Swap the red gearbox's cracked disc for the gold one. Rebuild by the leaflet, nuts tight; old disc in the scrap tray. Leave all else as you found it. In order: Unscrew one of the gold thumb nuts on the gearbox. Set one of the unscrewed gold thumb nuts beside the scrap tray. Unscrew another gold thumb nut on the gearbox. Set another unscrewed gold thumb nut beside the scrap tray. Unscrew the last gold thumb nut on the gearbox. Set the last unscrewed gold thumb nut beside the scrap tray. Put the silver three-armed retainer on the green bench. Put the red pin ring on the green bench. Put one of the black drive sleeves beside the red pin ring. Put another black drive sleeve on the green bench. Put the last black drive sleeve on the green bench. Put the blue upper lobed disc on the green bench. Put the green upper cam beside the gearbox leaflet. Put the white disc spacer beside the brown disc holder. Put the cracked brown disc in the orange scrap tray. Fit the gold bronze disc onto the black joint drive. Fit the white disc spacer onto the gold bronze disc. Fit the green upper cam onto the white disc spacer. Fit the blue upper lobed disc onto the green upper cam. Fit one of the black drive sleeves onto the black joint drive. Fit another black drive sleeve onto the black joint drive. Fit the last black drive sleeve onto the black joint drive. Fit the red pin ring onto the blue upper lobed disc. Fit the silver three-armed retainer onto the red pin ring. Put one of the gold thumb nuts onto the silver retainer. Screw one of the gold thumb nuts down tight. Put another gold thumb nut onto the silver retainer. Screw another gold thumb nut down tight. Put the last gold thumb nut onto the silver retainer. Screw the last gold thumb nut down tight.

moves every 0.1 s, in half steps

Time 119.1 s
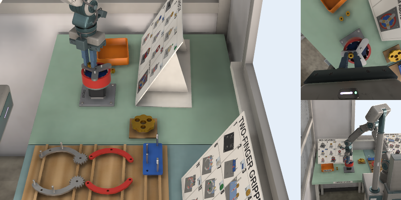C540 R450748591500600500593500464017e412628539

R499498498497392499500
R499498498499394498500
R499498498500394500500
R499498498500392500500
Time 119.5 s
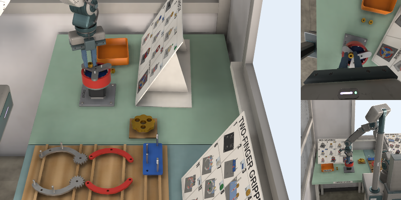C540 R450748591500600500591500542017e417630533

R499498498498392501500
R499498498497394499500
R499498498499394498500
R500498500500392500500
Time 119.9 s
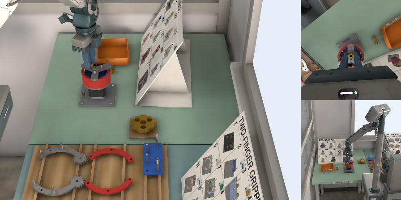C540 R450747591501600500533500594017e423633528

R500498500498392501500
R500498500498394501500
R500498500500394500500
R500498500500396500500
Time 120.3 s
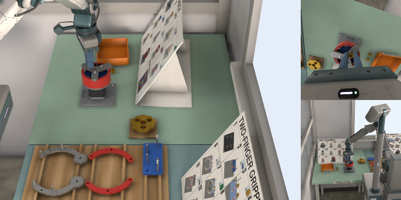C540 R450747591500600500456500590017e429638522

R500498500500404500500
R501498502500424500500
R501498502500460500500
R501498502500488500500
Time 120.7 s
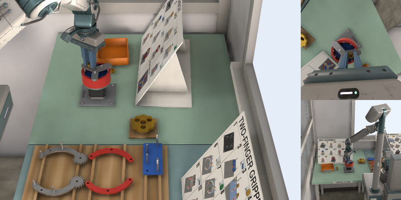C540 R450747590500600500416500554017e433641518

hold
hold
R500500500500500500500
hold
